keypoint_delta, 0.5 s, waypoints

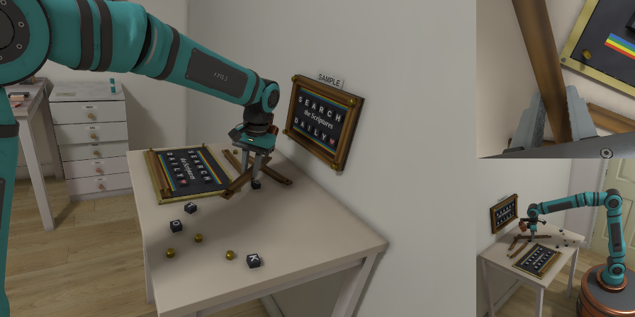R 72 404 731, 0 100 -1, -88 0 48, 24. Camera 1246, 4 45 89, 100 -9 0

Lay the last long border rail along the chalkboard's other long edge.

R423501582482499522519499477
